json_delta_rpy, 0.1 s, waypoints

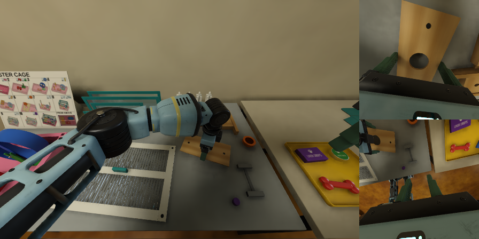R 336 -331 1082, 1 0 -100, 0 -100 0, 40. L 498 -118 811, 0 0 -100, 94 -35 0, 103. Base. Head 0 45. Camera 209 -3 1276, 71 0 -71, 0 -100 0

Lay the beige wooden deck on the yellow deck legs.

{"right": {"position": {"x": -0.2, "y": 3.0, "z": 1.5}, "rotation": {"roll": 0.0, "pitch": -0.1, "yaw": 0.2}, "grip": 0.37}, "left": {"position": {"x": -0.6, "y": 1.1, "z": 0.7}, "rotation": {"roll": 0.2, "pitch": -0.3, "yaw": 0.1}, "grip": 0.85}, "base": {"forward": -18.1, "left": 36.8, "turn_left": 0.1}, "head": {"pan": -0.1, "tilt": 0.0}}
